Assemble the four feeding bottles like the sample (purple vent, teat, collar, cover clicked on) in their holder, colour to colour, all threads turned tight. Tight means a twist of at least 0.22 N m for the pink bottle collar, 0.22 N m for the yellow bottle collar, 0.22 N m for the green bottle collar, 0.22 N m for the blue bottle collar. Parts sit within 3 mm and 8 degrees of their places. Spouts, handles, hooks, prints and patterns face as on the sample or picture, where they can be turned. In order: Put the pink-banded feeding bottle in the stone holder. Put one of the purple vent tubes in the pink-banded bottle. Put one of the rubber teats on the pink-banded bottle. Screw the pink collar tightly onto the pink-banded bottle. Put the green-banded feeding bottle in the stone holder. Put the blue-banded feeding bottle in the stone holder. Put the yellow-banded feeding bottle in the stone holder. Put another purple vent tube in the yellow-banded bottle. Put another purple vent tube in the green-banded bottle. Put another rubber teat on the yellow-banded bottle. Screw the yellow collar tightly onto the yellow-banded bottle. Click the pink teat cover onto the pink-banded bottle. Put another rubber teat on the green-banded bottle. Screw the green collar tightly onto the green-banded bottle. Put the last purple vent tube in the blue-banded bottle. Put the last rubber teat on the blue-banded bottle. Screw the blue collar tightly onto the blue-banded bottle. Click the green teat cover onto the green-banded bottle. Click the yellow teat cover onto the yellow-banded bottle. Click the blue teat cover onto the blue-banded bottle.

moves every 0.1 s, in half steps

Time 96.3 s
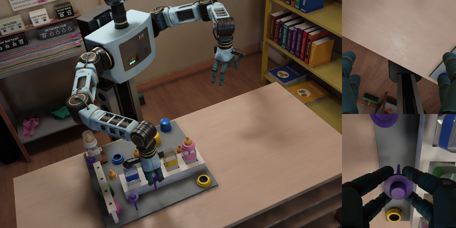C540 R455737456500600499463501593010t519486629i519512630m481513630r481485630e392685501 L534707563500600500439500421112t519566631i519434631m481434631r481566631e525665639

R544388595m500492497e508462500
R547386597501500499500e515458502
R547390597
R546402596
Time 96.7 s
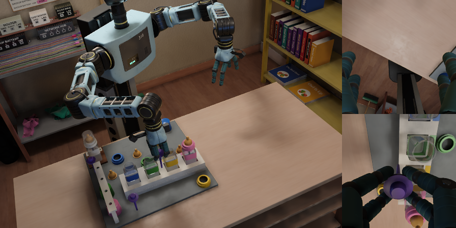C540 R463720471501600499463501593010t519486629i519512630m481513630r481485630e393679502 L534707563500600500439500421112t519566631i519434631m481434631r481566631e524666638

R541434587
R533468573
R521492548
R511500528
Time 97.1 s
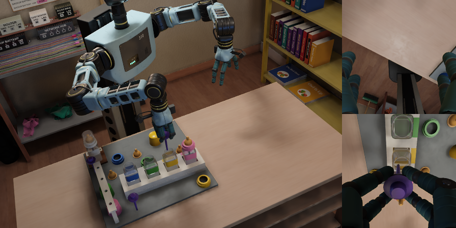C540 R468712482500600499463501593010t519486629i519512630m481513630r481485630e396677502 L534707563500600500439500421112t519566631i519434631m481434631r481566631e524666638

hold
hold
hold
hold
R500522503
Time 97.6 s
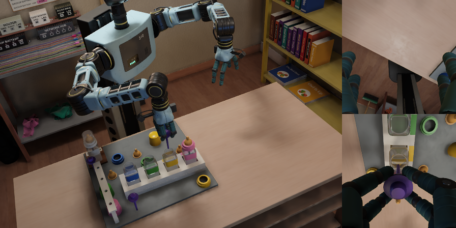C540 R469712483501600500463500593010t519486629i519512630m481513630r481485630e396677502 L534707563500600500439500421112t519566631i519434631m481434631r481566631e524666638

R498546504
R498570504501500499500
R497578503
R497574503
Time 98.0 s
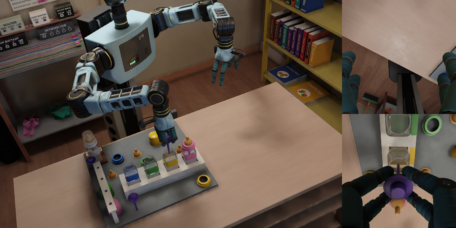C540 R469721484501600500463500593010t519486629i519512630m481513630r481485630e395680502 L534707563500600500439500421112t519566631i519434631m481434631r481566631e524666638

R497560503
R500544503
R500532503t499503499i500494497m500494497r500508497
R500520503t500501500i500498499m500498499r500503499
